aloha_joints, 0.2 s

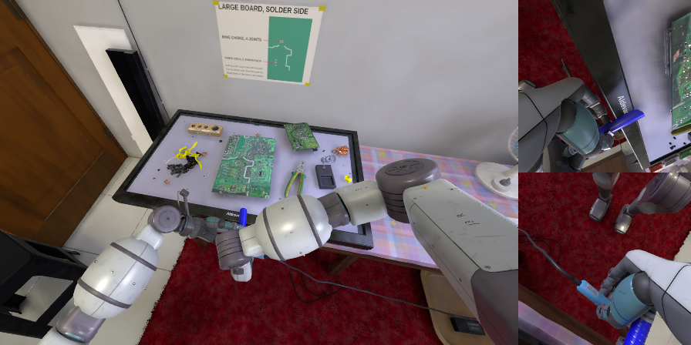R joints 93 19 -116 109 44 -72 -66, 469 42 524, 67 -8 -73, -73 11 -68, 13, tips 21 42 152, 30 75 154, 7 75 155. L joints 29 33 -20 105 78 -71 105, 525 72 611, -2 -100 -3, -2 -3 100, 19, tips 21 -38 152, 30 -79 154, 6 -77 154. Torso joints 372. Base. Head 0 52. Camera 229 0 1315, 62 0 -78, 0 -100 0
[0.506, 0.568, -0.347, 1.840, 1.353, -1.245, 1.832, 0.16, 0.021, -0.038, 0.152, 0.030, -0.079, 0.154, 0.006, -0.077, 0.154, 1.618, 0.324, -2.016, 1.907, 0.772, -1.256, -1.154, 0.11, 0.021, 0.042, 0.152, 0.030, 0.075, 0.154, 0.007, 0.075, 0.155, 0.372, 0.000, 0.000, 0.000, -0.001, 0.902]

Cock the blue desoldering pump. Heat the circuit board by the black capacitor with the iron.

[0.504, 0.561, -0.342, 1.823, 1.381, -1.246, 1.812, 0.15, 0.021, -0.038, 0.152, 0.030, -0.079, 0.154, 0.006, -0.077, 0.154, 1.625, 0.330, -1.999, 1.876, 0.844, -1.232, -1.199, 0.00, 0.025, 0.071, 0.141, 0.029, 0.056, 0.147, 0.007, 0.065, 0.150, 0.372, 0.000, 0.000, 0.000, -0.001, 0.902]
